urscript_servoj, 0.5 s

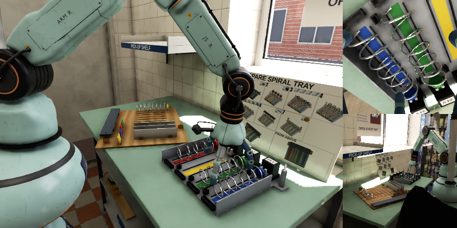R joints 34 43 95 12 40 -69, 440 -283 86, 2 9 -100, 90 42 5, 142, tips 0 -79 147, 69 40 146, -68 39 147. Torso joints 313. Base. Camera 8 -653 451, 52 78 -35, 83 -56 0
servoj([0.6008, 0.7547, 1.6640, 0.2074, 0.7025, -1.2009])
rq_move(1)
set_thumb([0.000, -0.079, 0.147])
set_index([0.069, 0.040, 0.146])
set_middle([-0.068, 0.039, 0.147])
set_torso([0.313])
set_base([0.000, 0.000, 0.0000])

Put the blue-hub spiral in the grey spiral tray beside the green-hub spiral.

servoj([0.6293, 0.7951, 1.6111, 0.2766, 0.7692, -1.2779])
rq_move(2)
set_thumb([0.000, -0.078, 0.147])
set_index([0.068, 0.040, 0.146])
